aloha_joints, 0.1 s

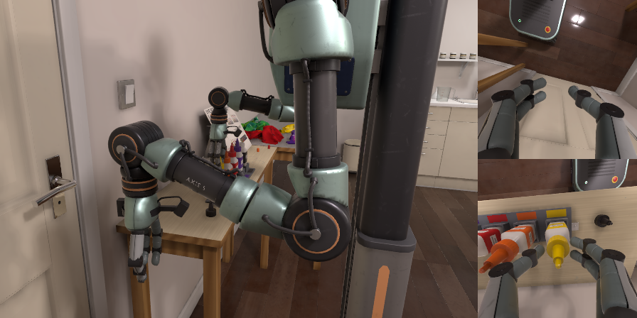R joints -6 38 112 39 -101 -75, 383 -382 142, 0 0 -100, 3 100 0, 39, tips 0 -29 145, 12 27 147, -12 28 147. L joints -13 6 126 6 -112 -74, 328 253 135, 0 0 -100, -22 98 0, 34, tips 0 26 145, 12 -25 146, -12 -25 146. Torso joints 846. Base. Camera 29 759 513, 23 -93 -28, -97 -24 2
[-0.235, 0.100, 2.197, 0.106, -1.962, -1.286, 0.27, 0.000, 0.026, 0.145, 0.012, -0.025, 0.146, -0.012, -0.025, 0.146, -0.108, 0.667, 1.948, 0.678, -1.762, -1.305, 0.31, 0.000, -0.029, 0.145, 0.012, 0.027, 0.147, -0.012, 0.028, 0.147, 0.846, 0.000, 0.000, 0.000]

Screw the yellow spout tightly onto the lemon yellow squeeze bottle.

[-0.236, 0.100, 2.197, 0.106, -1.962, -1.286, 0.27, 0.000, 0.026, 0.145, 0.012, -0.025, 0.146, -0.012, -0.026, 0.146, -0.105, 0.664, 1.946, 0.676, -1.765, -1.420, 0.31, 0.000, -0.028, 0.146, 0.012, 0.027, 0.146, -0.012, 0.028, 0.147, 0.846, 0.000, 0.000, 0.000]
